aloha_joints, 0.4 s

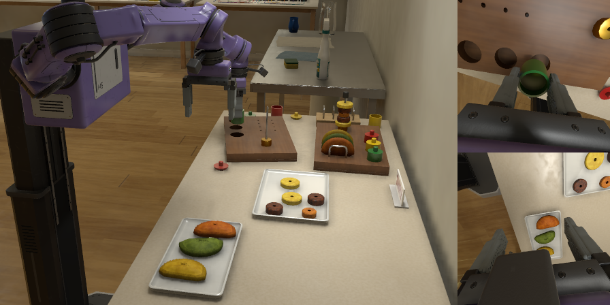R joints 127 45 66 112 -33 -101 1, 446 -153 263, 0 0 -100, 100 0 0, 94. L joints 121 74 48 117 -62 -89 -102, 437 331 108, 1 -1 -100, 21 -98 1, 45. Torso joints 811. Base. Camera 692 -1301 649, -16 91 -39, 98 17 1
[2.108, 1.285, 0.833, 2.044, -1.087, -1.547, -1.775, 0.47, 2.218, 0.783, 1.154, 1.952, -0.584, -1.770, 0.026, 1.00, 0.811, 0.000, 0.000, 0.000]

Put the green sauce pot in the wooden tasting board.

[2.152, 1.589, 0.789, 1.956, -1.164, -1.653, -2.070, 0.44, 2.217, 0.784, 1.153, 1.953, -0.586, -1.770, 0.025, 1.00, 0.811, 0.000, 0.000, 0.000]
